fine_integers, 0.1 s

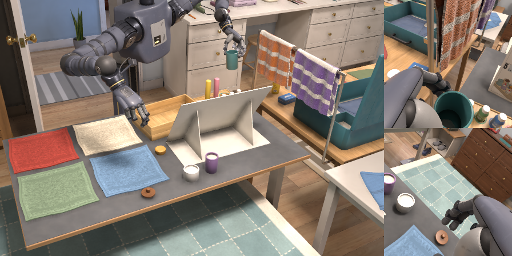R 463 -647 241, 8 12 -99, 97 -24 5, 45, tips 15 17 124, 24 77 125, 6 77 126, -10 40 66, -22 39 60. L 477 127 239, 12 -63 -76, -96 -26 6, 53, tips 14 -11 124, 24 -78 126, 6 -80 125, -10 -43 56, -22 -42 50. Base. Camera 1239 -1654 1004, -41 74 -53, 87 50 3
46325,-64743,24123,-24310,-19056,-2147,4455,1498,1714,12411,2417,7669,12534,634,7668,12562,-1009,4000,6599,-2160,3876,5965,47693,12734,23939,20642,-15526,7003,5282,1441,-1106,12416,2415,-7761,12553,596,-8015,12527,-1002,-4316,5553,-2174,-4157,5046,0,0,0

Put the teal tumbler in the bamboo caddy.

46332,-64766,24093,-24307,-19052,-2149,4419,1503,1723,12412,2414,7675,12532,631,7674,12558,-1019,4028,6548,-2136,3871,5968,47870,11513,23432,20286,-15718,6726,3803,1635,-3825,11924,2194,-6284,12264,583,-6721,12169,-1015,-4344,5531,-2104,-4078,5100,0,1,0
